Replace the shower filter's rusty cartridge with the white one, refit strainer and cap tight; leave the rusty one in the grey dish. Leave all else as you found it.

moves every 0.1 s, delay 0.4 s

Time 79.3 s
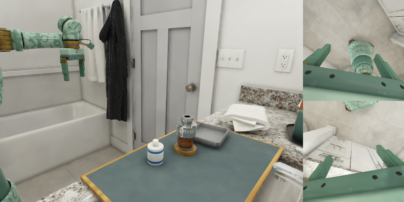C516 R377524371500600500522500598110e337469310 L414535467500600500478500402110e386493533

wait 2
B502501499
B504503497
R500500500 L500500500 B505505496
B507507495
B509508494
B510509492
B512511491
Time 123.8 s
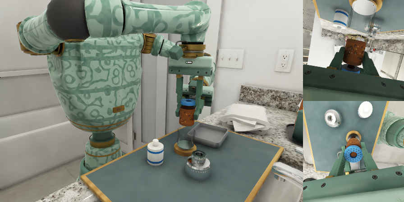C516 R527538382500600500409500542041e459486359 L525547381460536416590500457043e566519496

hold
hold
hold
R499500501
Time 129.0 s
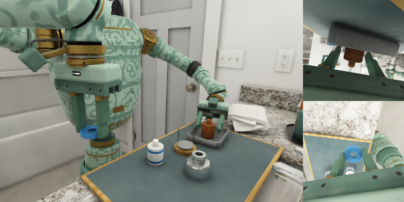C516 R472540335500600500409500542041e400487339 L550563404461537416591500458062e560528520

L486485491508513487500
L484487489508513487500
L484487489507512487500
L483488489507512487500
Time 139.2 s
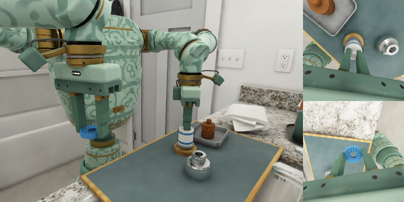C516 R472540335500600500409500542041e400487339 L527558384500600500491500400015e551495451

L500502501500500500521
hold
hold
hold
L500495501
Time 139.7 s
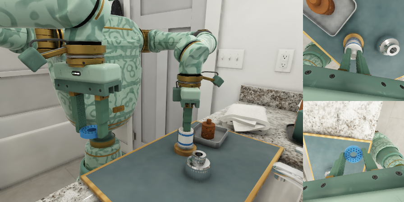C516 R472540335500600500409500542041e400487339 L527558384500600500491500400026e551495451

L500482501
L502470507
L508464517
R504500505 L515469530
R514502512 L520479542e525489539
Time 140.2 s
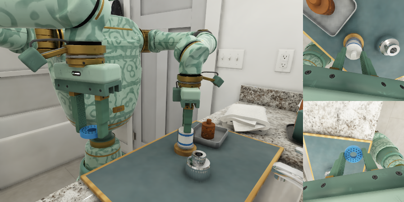C516 R472540335500600500409500542041e400487339 L527557384500600500491500400036e551493451

R524504521 L524487549
R533505529 L525490551
R538505533 L525489551
R539506535 L524489551
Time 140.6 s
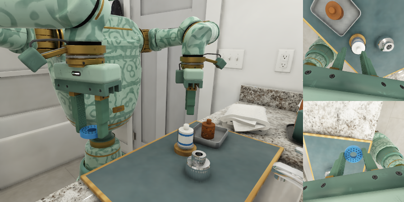C516 R473540336500600500409500542041e402487339 L531544392500600499491499400036e559485463

R539507535 L524490550
R539506535 L523490549
R539507535 L520491543
R539506535 L516493533
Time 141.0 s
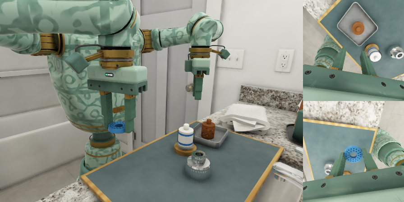C516 R487543348500600500409500542041e418488340 L541539413500600499491499400036e567482484

R539506534 L510496521
R539507534
R538507533
R535506530
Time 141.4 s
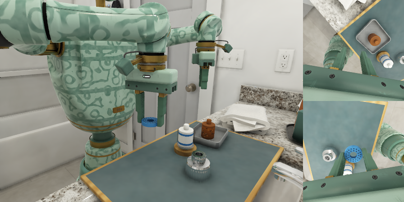C516 R504546363499600500409500542041e437491345 L550535432500600499491499400036e569481503

R527507524
R516511515
R507511506
R502506501
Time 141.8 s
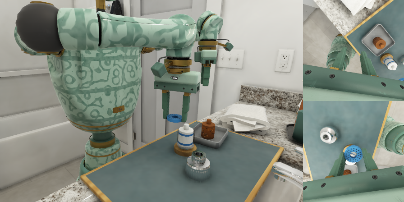C516 R521549377499600500409499542041e454493355 L552535435500600500491500400036e569481506

hold
hold
hold
hold
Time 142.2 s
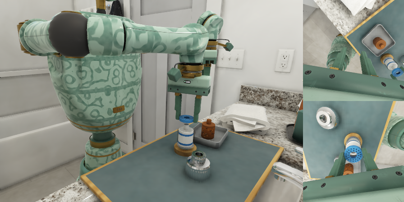C516 R527553382500600500409500542041e459495358 L552535435500600500491500400036e569481506

hold
R500499500
hold
R499499500
R499499500
hold
R499502500500501500500
R499507500
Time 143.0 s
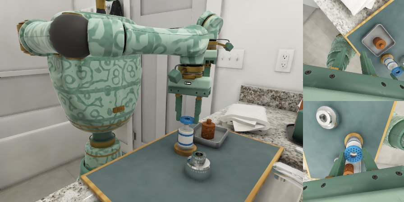C516 R527553382500600500409500542041e459495358 L552535435500600500491500400036e569481506

R498511500
R499511500
R499511501
R499512500
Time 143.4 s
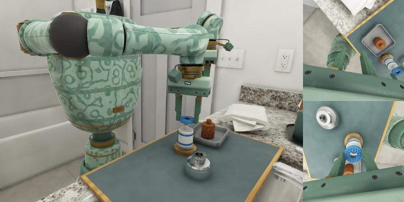C516 R527553382500600500410500543041e459496358 L552535435500600500491500400036e569481506

R500509500
hold
R499503500
hold
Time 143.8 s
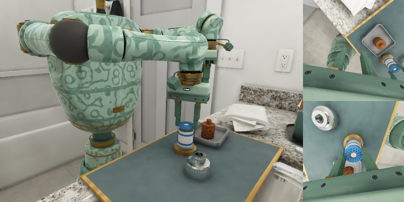C516 R527558382500600500410500543041e459498358 L552535435500600500491500400036e569481506

hold
R499503500500500500535
hold
hold
L500499501
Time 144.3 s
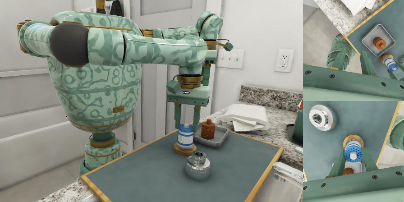C516 R527559382500600500410500543041e459499358 L552535435500600500491500400036e569481506

R500492500
R500481500
R500477494500492500500
R501480485500478500500
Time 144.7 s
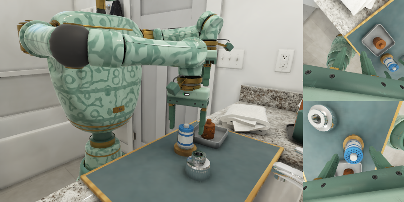C516 R527560382500600500410500543076e459500358 L552535435500600500491500400036e569481506

R502488477500466500500
R503496472500458500500
R503500468500454500500
R503501468500452500500
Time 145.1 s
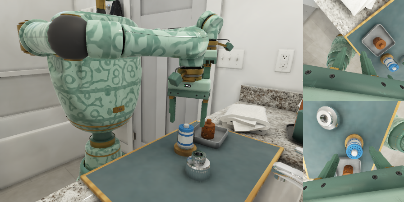C516 R527552379500600500404500530076e458494357 L552535436500600500491500400036e569481506

R503502469500452499500
R503505471500452499500
R503508475499453499500
R502512483499455500500
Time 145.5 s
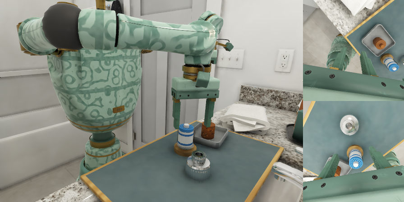C516 R528552366500600500406500466076e457490357 L552535435500600500491500400036e569481506

R501514491500461500500
R500512496500470500500
R499509499500481500500
hold
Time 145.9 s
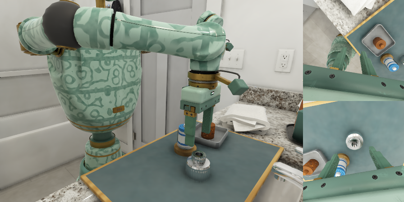C516 R529555356500600500448500415076e458490357 L552535435500600500491500400036e569481506

R500500500
hold
hold
R500510501
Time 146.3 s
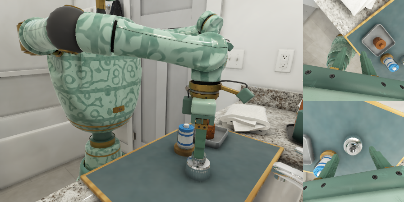C516 R529559355499600500476500403076e458492358 L552535435500600500491500400036e569481506

R500522501500500499500
R500529500
R500530500
R500528501
R500523501
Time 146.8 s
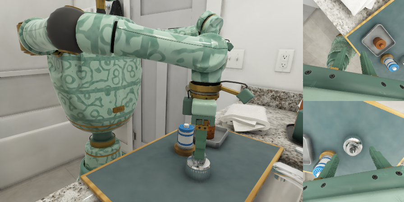C516 R530560355500600500476500403076e458493358 L552535436500600500491500400036e569481506

R500512500
hold
hold
hold
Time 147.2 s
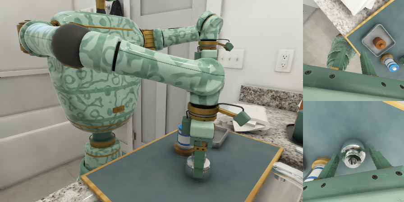C516 R530574355500600500476500403076e460502359 L552535435500600500491500400036e569481506

R500500500500500500460
R500500500500500500460
R499499500500500500460
R499499500500500500490
R500494500500493500490
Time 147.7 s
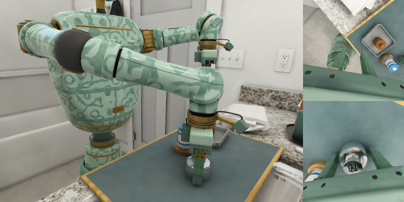C516 R530576355500600500476500403076e460503360 L552535435500600500491500400036e569481506

R500484501500482500490
R500472501499469500500
R499463500500458500500
R499458501500452500500
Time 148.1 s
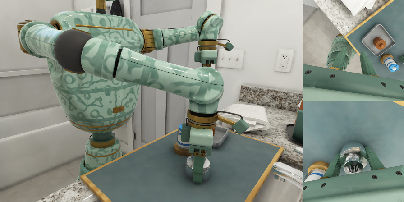C516 R530576355500600500477500403058e460502360 L552535435500600500491500400036e569481506

R498457502500450500500
R498463509500449500500
R497473519500449501500
R496485530500448501500
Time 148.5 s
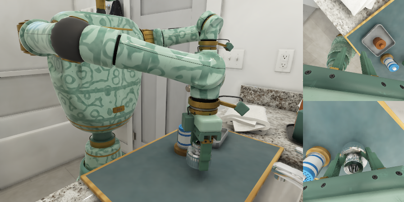C516 R530564355500600500526499403058e459492358 L552535435500600500491500400036e569481506

R495494538501448500500
R495499542501449500500
R495500543500452500500
R496503536500460500500
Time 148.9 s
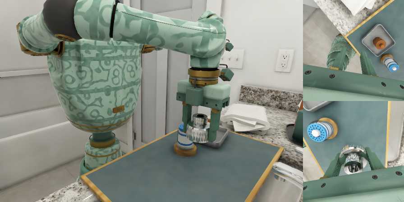C516 R529550360500600499584499446058e458483358 L552535435500600500491500400036e569481506

R497506524500473500500
R498507512501486500500
R499504505
R500501501500499500500
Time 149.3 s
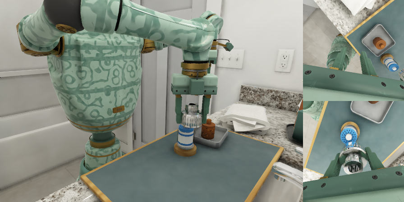C516 R527550378501600499599500516058e459481360 L552535435500600500491500400036e569481506

hold
hold
R499506501
R500512501
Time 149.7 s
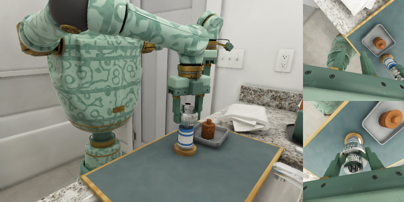C516 R527552382501600500594499534058e460481360 L552535435500600500491500400036e569481506

R500515501
R500513500
R499510500
R499508500
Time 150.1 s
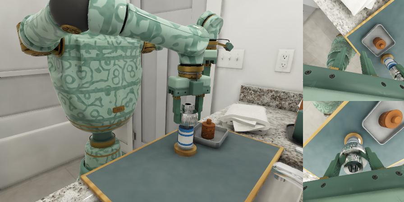C516 R527554382500600500594500534058e460483361 L552535435500600500491500400036e569481506

hold
R500502501
hold
hold
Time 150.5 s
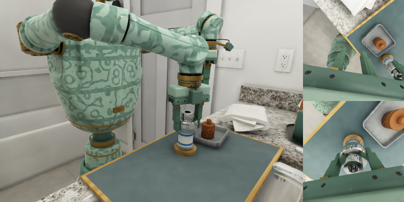C516 R527559382500600500594500534058e461486361 L552535435500600500491500400036e569481506

R500502501501522500500e499508498
R500502501501544500500
R500502501500554500500
R500502501500555500500
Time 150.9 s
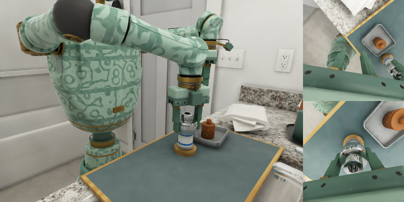C516 R527560382500600499594500534058e461486361 L552535435500600500491500400036e569481506

R500502501500555500500
R500502500500555499500
R500502500500555499500
R500502500500556500500
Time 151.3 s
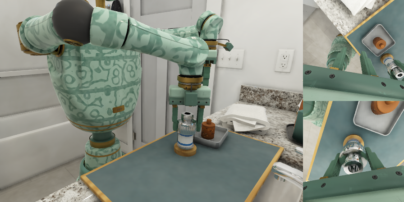C516 R527560382500600499597500475058e461488360 L552535435500600500491500400036e569481506

R500502501500556500500
R500502501500555500500
R500502500500555500500e498513498
R500502500500555500500
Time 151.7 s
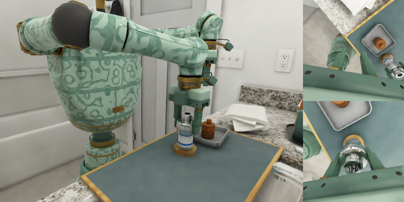C516 R527560382500600500559500419058e460490360 L552535436500600500491500400036e569481506

R500502500500555500500
R500502501500556500500
R500502501500556500500
R500502500500555500500
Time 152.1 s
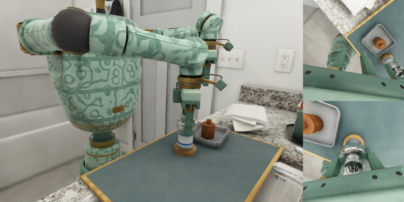C516 R527560382500600500483500401058e460494359 L552535435500600500491500400036e569481506

R500502500500555500500
R500502500500555500500
R500502501500556500500
R500502501500555500500
